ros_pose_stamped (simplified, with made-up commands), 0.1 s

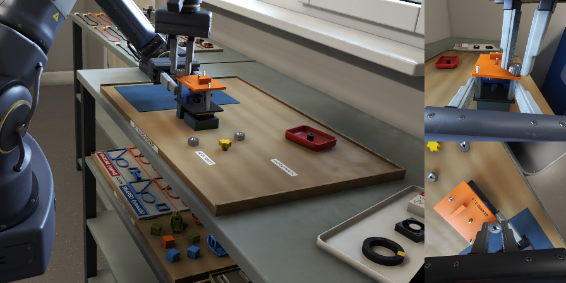R 483 114 126, 0 0 -100, -84 54 0, 19. L 510 117 80, 0 -99 -13, -100 0 0, 65. Camera 37 -844 405, 45 80 -39, 88 -46 8
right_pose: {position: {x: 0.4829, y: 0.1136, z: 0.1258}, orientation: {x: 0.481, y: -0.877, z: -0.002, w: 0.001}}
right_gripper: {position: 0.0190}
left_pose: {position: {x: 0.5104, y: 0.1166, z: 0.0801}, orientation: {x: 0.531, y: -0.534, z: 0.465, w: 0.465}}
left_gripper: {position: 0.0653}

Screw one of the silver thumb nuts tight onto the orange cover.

right_pose: {position: {x: 0.4836, y: 0.1132, z: 0.1250}, orientation: {x: 0.462, y: -0.887, z: -0.002, w: 0.002}}
right_gripper: {position: 0.0340}
left_pose: {position: {x: 0.5100, y: 0.1164, z: 0.0785}, orientation: {x: 0.531, y: -0.535, z: 0.464, w: 0.465}}
left_gripper: {position: 0.0554}
